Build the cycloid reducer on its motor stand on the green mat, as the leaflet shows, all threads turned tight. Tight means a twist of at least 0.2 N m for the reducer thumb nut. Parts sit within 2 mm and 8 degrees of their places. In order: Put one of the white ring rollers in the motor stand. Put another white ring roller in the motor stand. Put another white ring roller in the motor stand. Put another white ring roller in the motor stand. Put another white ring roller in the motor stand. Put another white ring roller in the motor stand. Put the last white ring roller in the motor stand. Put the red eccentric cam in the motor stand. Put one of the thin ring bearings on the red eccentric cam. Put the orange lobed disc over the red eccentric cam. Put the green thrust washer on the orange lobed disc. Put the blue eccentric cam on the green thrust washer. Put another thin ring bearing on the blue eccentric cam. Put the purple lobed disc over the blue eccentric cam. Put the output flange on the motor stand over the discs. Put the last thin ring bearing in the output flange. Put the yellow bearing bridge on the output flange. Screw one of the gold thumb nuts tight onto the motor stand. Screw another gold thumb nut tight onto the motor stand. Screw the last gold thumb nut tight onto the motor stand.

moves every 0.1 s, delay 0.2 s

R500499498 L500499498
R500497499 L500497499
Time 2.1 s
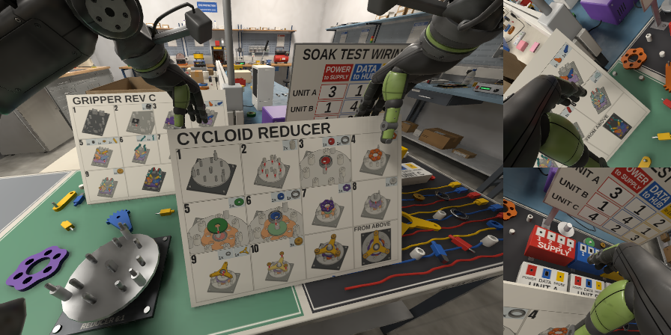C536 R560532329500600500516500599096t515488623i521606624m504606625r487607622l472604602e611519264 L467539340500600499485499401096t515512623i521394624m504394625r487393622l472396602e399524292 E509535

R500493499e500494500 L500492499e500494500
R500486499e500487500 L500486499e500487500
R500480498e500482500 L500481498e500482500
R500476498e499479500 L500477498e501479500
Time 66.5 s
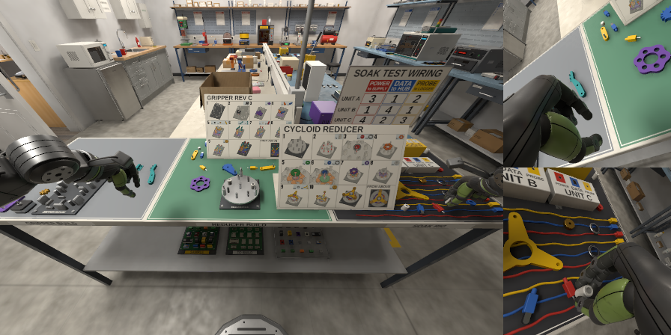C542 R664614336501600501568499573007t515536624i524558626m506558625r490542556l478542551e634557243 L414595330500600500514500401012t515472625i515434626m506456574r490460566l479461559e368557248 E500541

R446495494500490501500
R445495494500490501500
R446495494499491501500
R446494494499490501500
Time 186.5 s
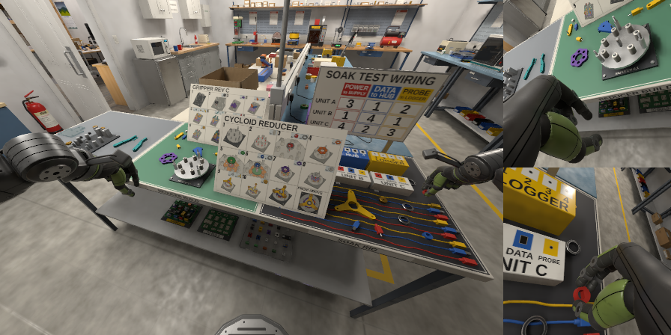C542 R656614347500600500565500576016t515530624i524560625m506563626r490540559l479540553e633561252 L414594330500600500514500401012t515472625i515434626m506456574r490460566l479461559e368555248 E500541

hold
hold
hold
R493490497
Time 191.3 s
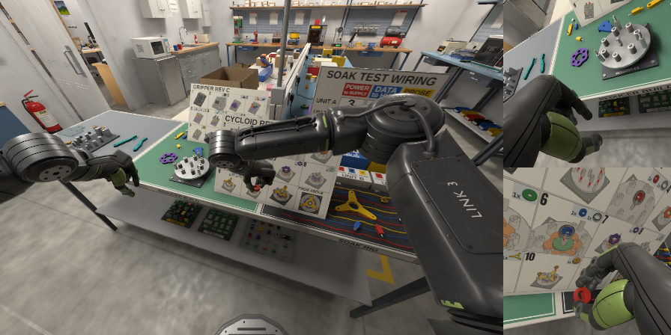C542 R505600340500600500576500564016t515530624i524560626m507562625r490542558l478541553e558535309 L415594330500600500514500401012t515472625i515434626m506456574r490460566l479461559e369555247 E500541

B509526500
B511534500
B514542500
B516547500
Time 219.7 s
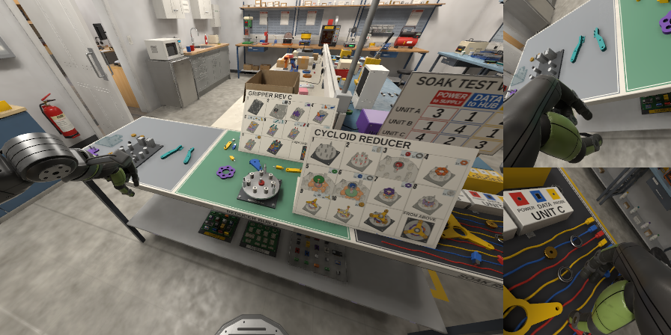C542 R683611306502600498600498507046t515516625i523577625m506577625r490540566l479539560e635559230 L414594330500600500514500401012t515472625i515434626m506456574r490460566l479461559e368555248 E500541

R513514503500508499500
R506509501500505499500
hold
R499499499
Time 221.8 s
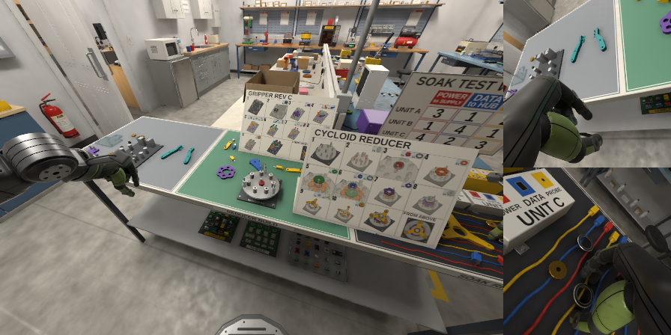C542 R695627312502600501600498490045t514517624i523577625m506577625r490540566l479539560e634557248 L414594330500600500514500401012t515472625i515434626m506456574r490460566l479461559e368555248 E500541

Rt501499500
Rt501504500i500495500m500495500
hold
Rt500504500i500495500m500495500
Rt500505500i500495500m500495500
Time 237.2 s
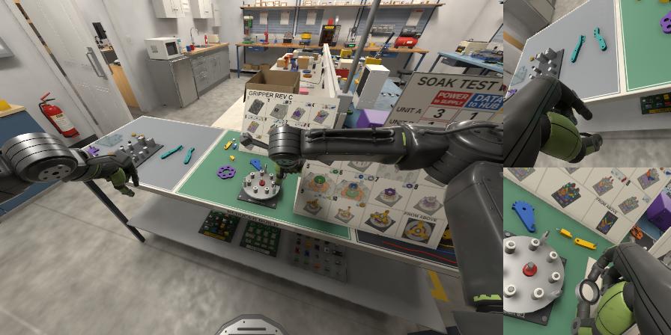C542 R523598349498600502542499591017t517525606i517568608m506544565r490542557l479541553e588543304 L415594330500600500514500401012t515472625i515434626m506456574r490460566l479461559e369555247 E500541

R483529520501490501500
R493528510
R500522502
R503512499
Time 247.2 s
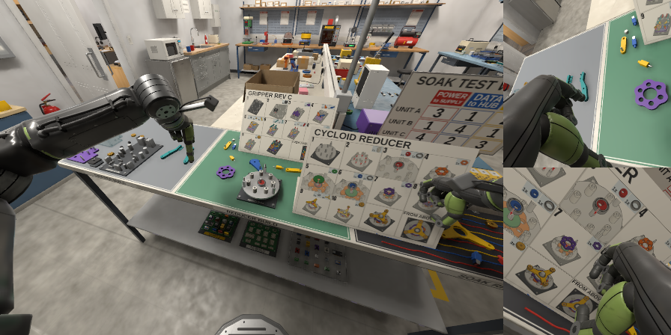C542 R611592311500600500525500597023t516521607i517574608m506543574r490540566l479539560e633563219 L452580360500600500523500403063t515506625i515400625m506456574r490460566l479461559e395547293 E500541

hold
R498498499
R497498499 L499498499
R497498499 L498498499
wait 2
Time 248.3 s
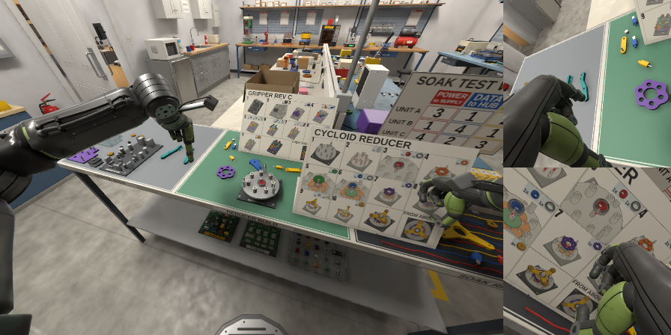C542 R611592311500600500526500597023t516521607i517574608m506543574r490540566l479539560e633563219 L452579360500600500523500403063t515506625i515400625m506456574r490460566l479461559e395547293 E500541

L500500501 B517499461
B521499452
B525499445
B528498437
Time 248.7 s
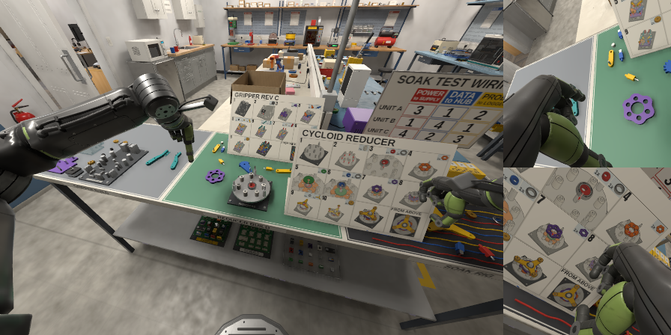C542 R611592311500600500526500597023t516521607i517574608m506543574r490540566l479539560e634563219 L452579360500600500523500403063t515506625i515400625m506456574r490460566l479461559e395547294 E500541

B530498431
B532497427
B534497424
B535497422
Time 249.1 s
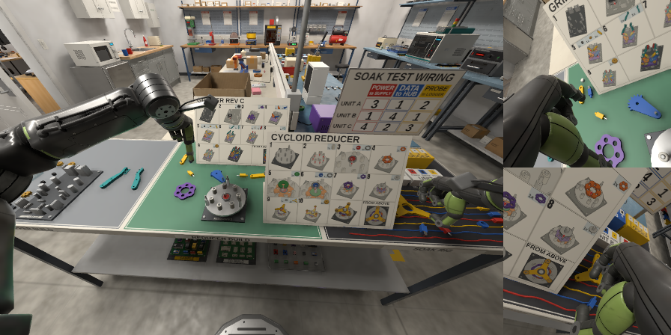C542 R611592311500600500526500597023t516521607i517574608m506543574r490540566l479539560e634563219 L452579360500600500523500403063t515506625i515400625m506456574r490460566l479461559e396547293 E500541

B535497421
B534497423
B533497426
B531498430
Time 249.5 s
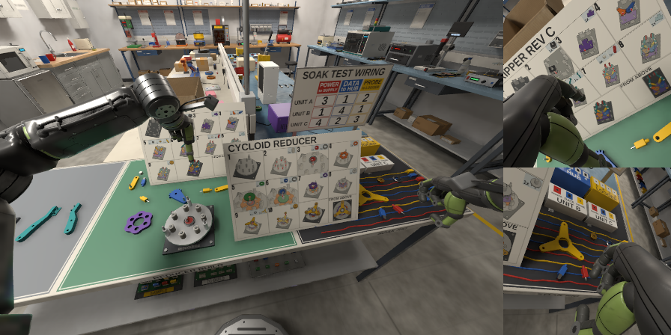C542 R611592311500600500526500597023t516521607i517574608m506543574r490540566l479539560e634563219 L452580360500600500523500403063t515506625i515400625m506456574r490460566l479461559e396547293 E500541

B528498435
B525498442
B522498449
B519499457
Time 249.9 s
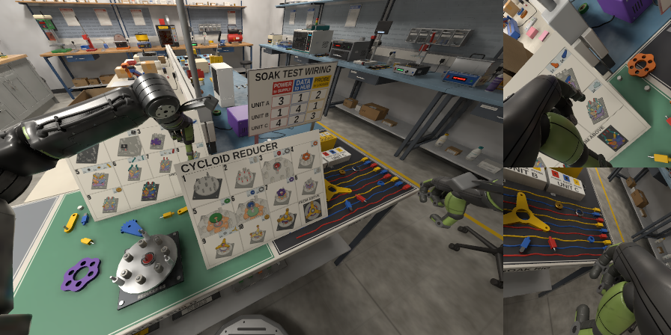C542 R611592311500600500526500597023t516521607i517574608m506543574r490540566l479539560e634563218 L452580359500600500523500403063t515506625i515400625m506456574r490460566l479461559e395546292 E500541

B515500466
B510500477
B506500488
hold
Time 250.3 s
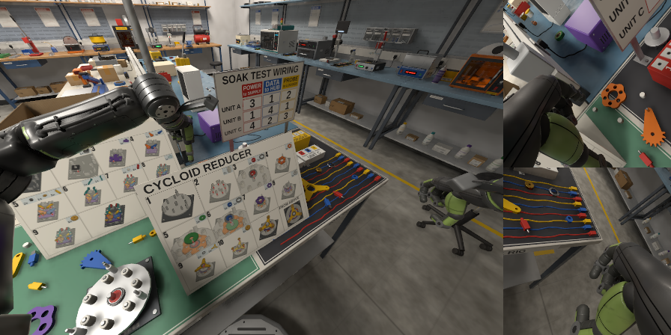C542 R611592311500600500526500597023t516521607i517574608m506543574r490540566l479539560e633563218 L452579359500600500523500403063t515506625i515400625m506456574r490460566l479461559e395546292 E500541

hold
hold
hold
hold
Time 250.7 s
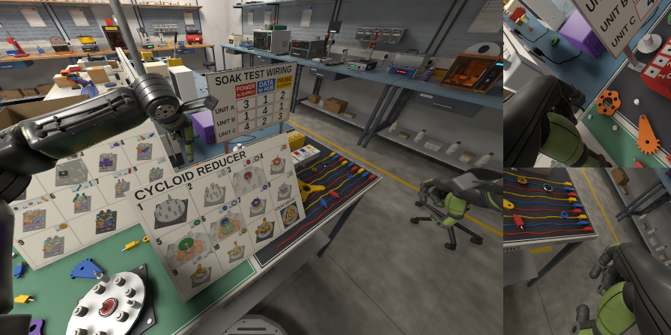C542 R611592311500600500526500597023t516521607i517574608m506543574r490540566l479539560e633563218 L452579359500600500523500403063t515506625i515400625m506456574r490460566l479461559e395546293 E500541

L496508507500499500500
L493518514500498500500
L491527521500497500500
L489533527500497500500
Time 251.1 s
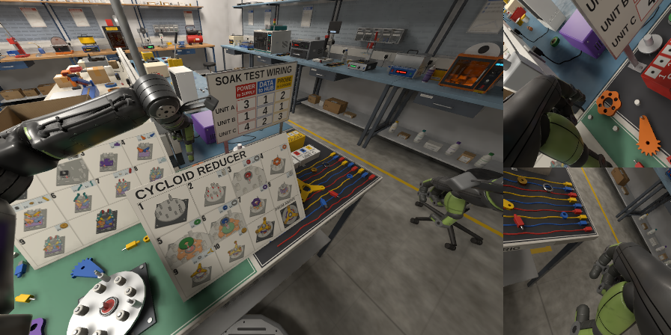C542 R611592311500600500526500597023t516521607i517574608m506543574r490540566l479539560e633563219 L451581361500600500523500403063t515506625i515400625m506456574r490460566l479461559e395547293 E500541

L488536529501497500500
L488537529501496500500
L488537529501496500500e512514509
L489537529501496500500
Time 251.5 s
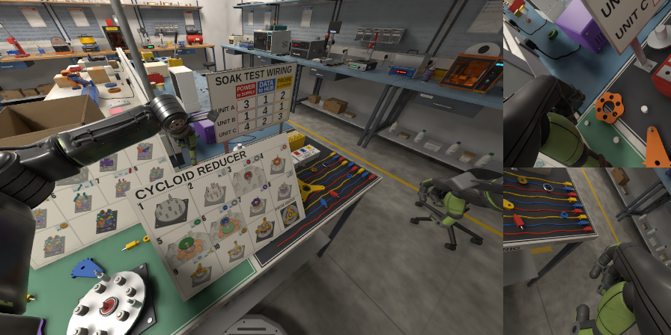C542 R611592311500600500526500597023t516521607i517574608m506543574r490540566l479539560e633563219 L447595372500600499527500404063t515506625i515400625m506456574r490460566l479461559e398554296 E500541

L490533527501497499500
L491530523501497499500
L493524515501498500500
L496517508501499500500
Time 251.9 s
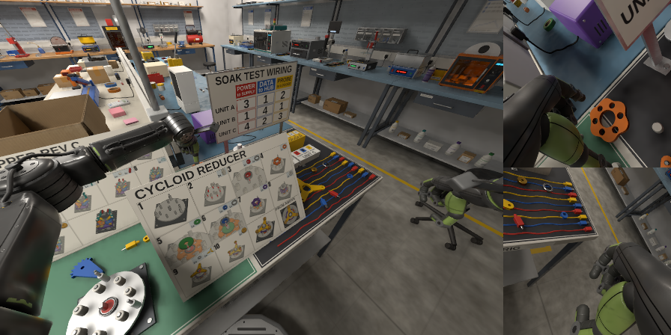C542 R611592311500600500526500597023t516521607i517574608m506543574r490540566l479539560e633563219 L443611385500600499533499405063t515506625i515400625m506456574r490460566l479461559e404560300 E500541

L497508503
L499502500
hold
hold
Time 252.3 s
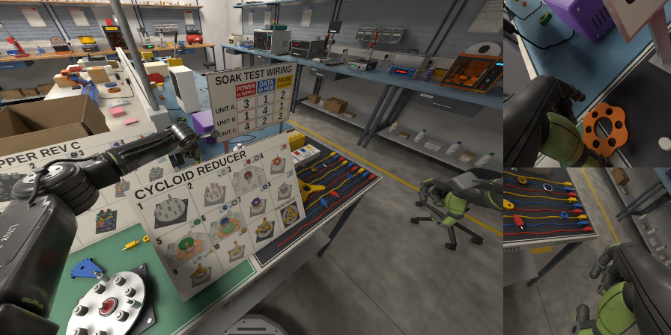C542 R611592311500600500526500597023t516521607i517574608m506543574r490540566l479539560e633563218 L441619390500600500534500406063t515506625i515400625m506456574r490460566l479461559e408565302 E500541

hold
L501505503500499500500
L503512506
L503515506501499500500
L502515505
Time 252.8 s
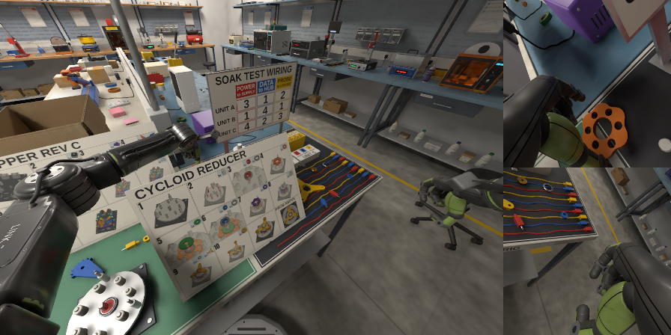C542 R611592311500600500526500597023t516521607i517574608m506543574r490540566l479539560e634563219 L441620391500600500535500406063t515506625i515400625m506456574r490460566l479461559e409565302 E500541

L500513502
L499509500
L499504499
hold
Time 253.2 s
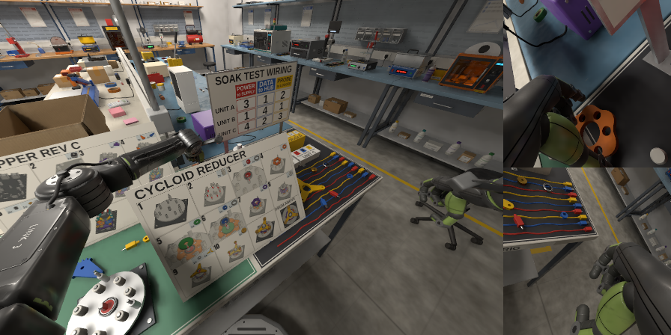C542 R611592311500600500526500597023t516521607i517574608m506543574r490540566l479539560e633563218 L442627393500600500536500407063t515506625i515400625m506456574r490460566l479461559e413569303 E500541

hold
L499500499
Lt500500499
hold
Li500501500
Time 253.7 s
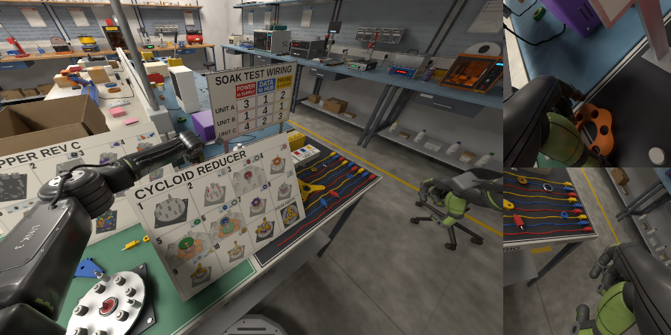C542 R611592311500600500526500597023t516521607i517574608m506543574r490540566l479539560e633563219 L442628393500600501536501407063t515506625i515400625m506456574r490460566l479461559e413569304 E500541

L499501499t500493502i500507502m500500499r500500499l500500499
Lt500489502i500511502m500500497r500500497l501500497
Lt500492502i500507501
Lt500495501i500502500m500500497r500500497
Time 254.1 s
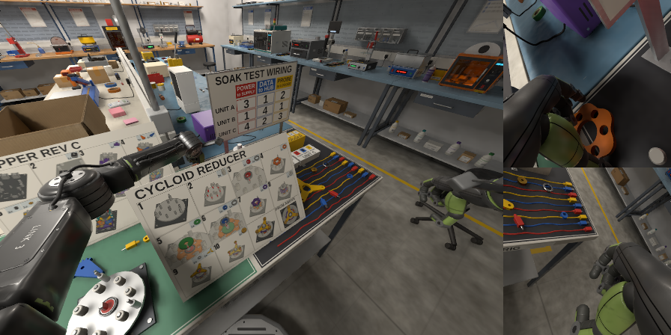C542 R611592311500600500526500597023t516521607i517574608m506543574r490540566l479539560e633563219 L442628393500600501536501407062t515506624i515403626m506456574r490460565l478461559e413569304 E500541

Lt500499500i500498499m500500497r500500497l500500498
Lt501500500i500497500m500500497l500499498
L498501499t500495500i500502500r500499498
L498500498t501489501i501509501m500500498l500499499
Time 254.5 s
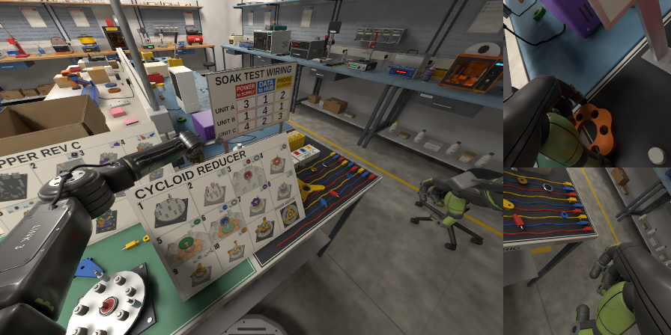C542 R611592311500600500526500597023t516521607i517574608m506543574r490540566l479539560e633563219 L442628393500600501536500407056t514502625i515407627m506456570r490460562l479461556e413569304 E500541

Lt501486501i501512501m500500497r500499498l500499498
L498500499i501510501r500499497
Lt500489500i500509500m500500497l500499498
Lm500499497r499499498l500499498
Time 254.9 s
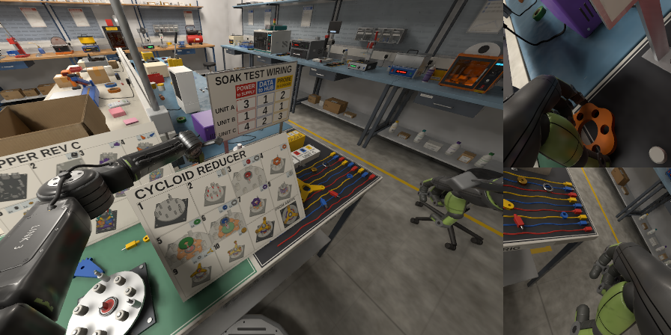C542 R611592311500600500526500597023t516521607i517574608m506543574r490540566l479539560e633563219 L442628393500600501536500407050t515498625i515410627m506456566r490459560l479460554e412569304 E500541

Lr499499498
Lt500488500i500510500
Lt501487500r500499499
hold
Lt501487500i501511500
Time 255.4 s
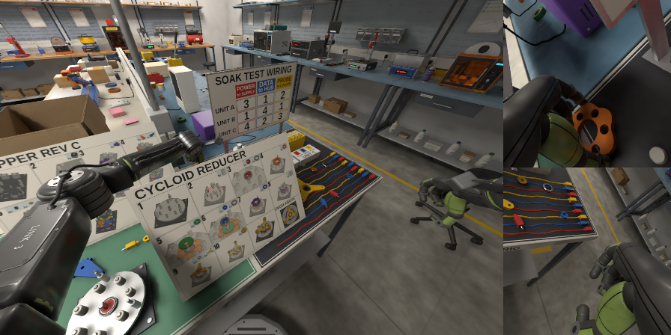C542 R611592311500600500526500597023t516521607i517574608m506543574r490540566l479539560e633563219 L442628393500600501536500407050t515498625i515411626m506455563r490458556l478458551e412569304 E500541

hold
L499498499
L499496499t500486500i501513500e500495501
L499493499
L499490498
L500488497
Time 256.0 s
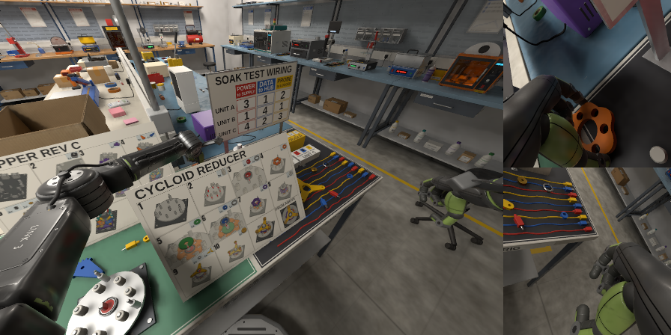C542 R611592311500600500526500597023t516521607i517574608m506543574r490540566l479539560e633563219 L442627393500600500536500407050t515497625i515410626m506455563r490457556l478458551e412569303 E500541

L501487495
L502486493
L501489494
hold
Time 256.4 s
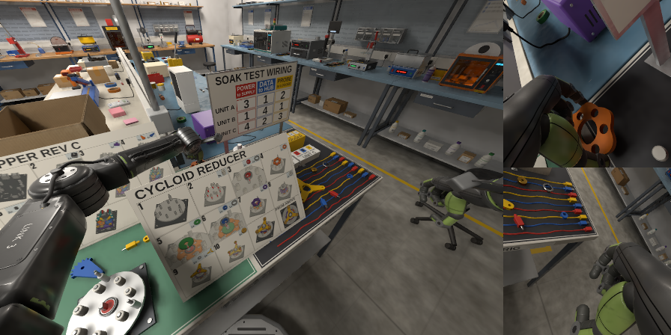C542 R611592311500600500526500597023t516521607i517574608m506543574r490540566l479539560e633563218 L443623392500600501536501407050t515497625i515411626m506455563r490457556l478458551e411566303 E500541

hold
hold
hold
L503490490
L507480481500502500500
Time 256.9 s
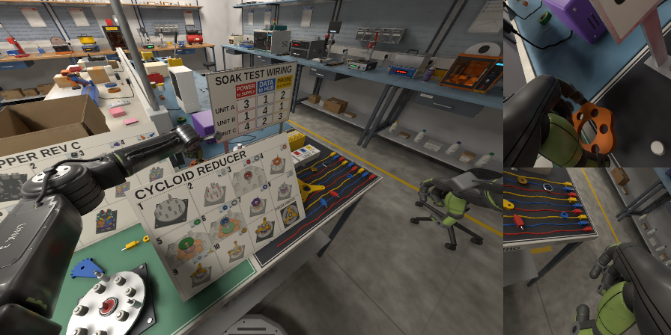C542 R611592311500600500526500597023t516521607i517574608m506543574r490540566l479539560e633563219 L443621391500600501536501407050t515497625i515411626m506455563r490457556l478458551e410565303 E500541

L509472472500507501500
L510470466500511500500
L509471464500515500500e475486484
L508474465500518500500e477486484
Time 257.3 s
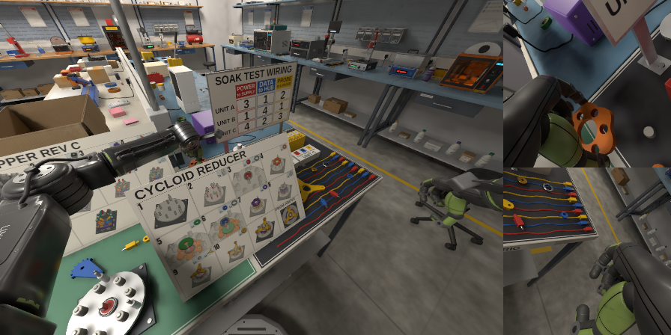C542 R611592311500600500526500597023t516521607i517574608m506543574r490540566l479539560e633563218 L446614383499600501531501405050t515497625i515411626m506455563r490457556l478458551e405562300 E500541

L508475467499518500500
L507476467499518500500
L503477467499518500500
L497479468499518500500
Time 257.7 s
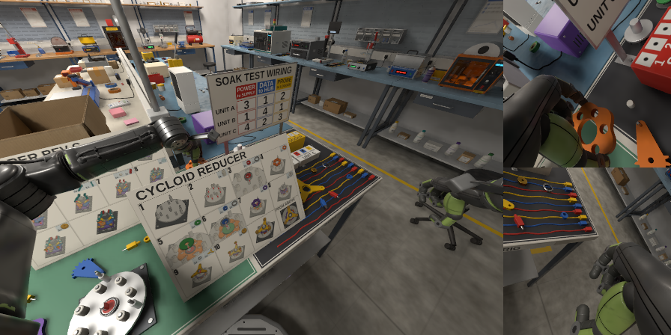C542 R611593311500600500526500597023t516521607i517574608m506543574r490540566l479539560e633563219 L451603369500600502508502400050t515497625i515411626m506455563r490457556l478458551e394558293 E500541

L487482469500519499500
L479485469500519499500t502486500i500513500
L472487470499518500500
L469488471499518500500
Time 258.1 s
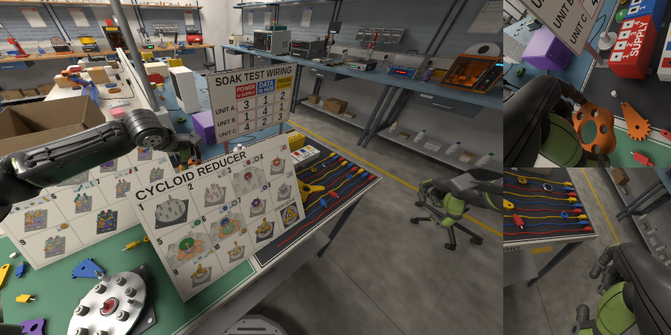C542 R611593311500600500526500597023t516521607i517574608m506543574r490540566l479539560e633563218 L450594355500600502480502402050t515497625i515411626m506455563r490457556l478458551e385555283 E500541

L469489472500518500500
L471490473500517500500
L475491477499514500500
L481493483499510500500
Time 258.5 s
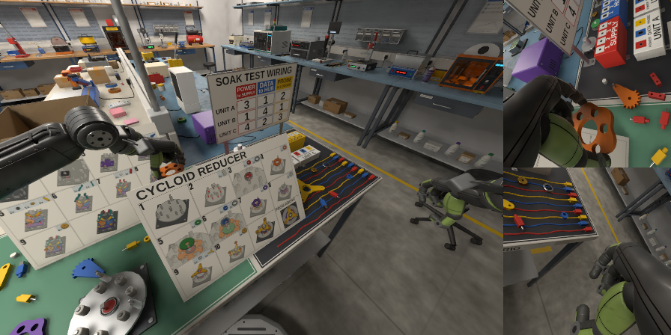C542 R611592311500600500526500597023t516521607i517574608m506543574r490540566l479539560e634563219 L438589342500600502454501411049t516497625i515410626m506455563r490457556l478458551e375555267 E500541

L490496491499505500500t499487500
hold
hold
hold
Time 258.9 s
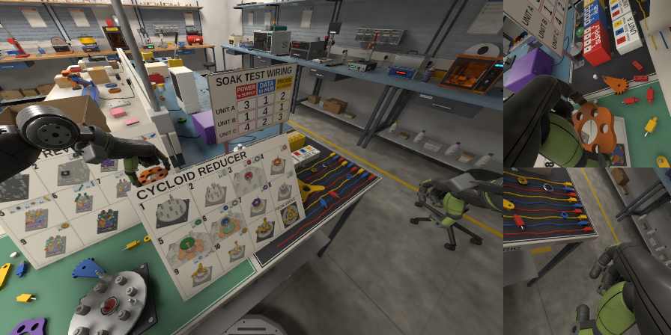C542 R611592311500600500526500597023t516521607i517574608m506543574r490540566l479539560e634563219 L430586335500600501441501419049t516497625i515410626m506455563r490457556l478458551e371555258 E500541

hold
hold
L500500500
hold
hold
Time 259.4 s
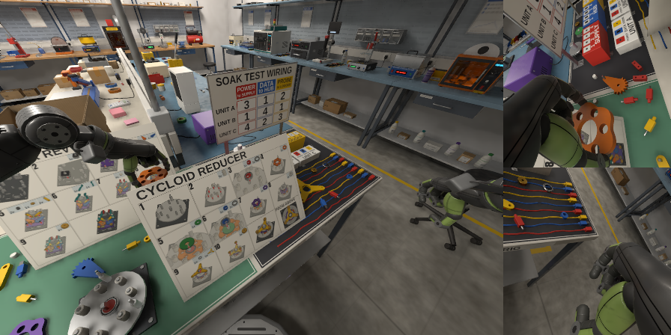C542 R611592311500600500526500597023t516521607i517574608m506543574r490540566l479539560e634563219 L430586335500600500441501419049t515497625i515410626m506455563r490457556l478458551e371555258 E500541

hold
B496501503
B486505512
B471510524
L496497494501500499500 B458514535
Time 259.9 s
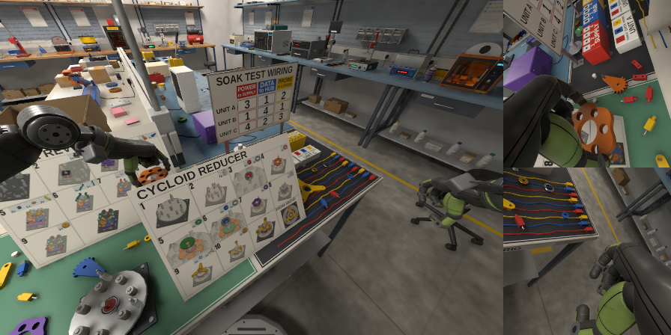C542 R611593311500600500526500597023t516521607i517574608m506543574r490540566l479539560e633563218 L430587335500600500441500419049t515497625i515410626m506455563r490457556l478458551e371555258 E500541

B450516542
B449516543
B452515540
B461512532
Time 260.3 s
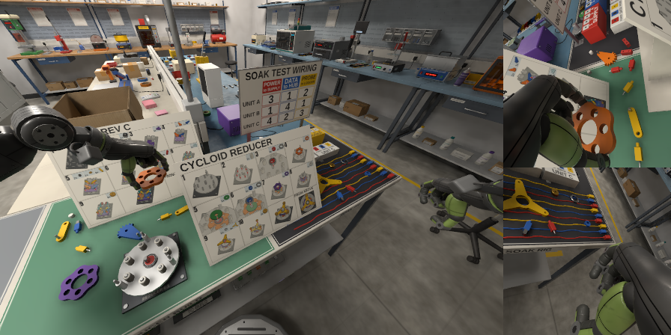C542 R611592310500600501526499597023t516521607i517574608m506543574r490540566l479539560e635564218 L430586334501600501441501419049t515497625i515410626m506455563r490457556l478458551e373555262 E500541

B474508522
B489504510
hold
hold
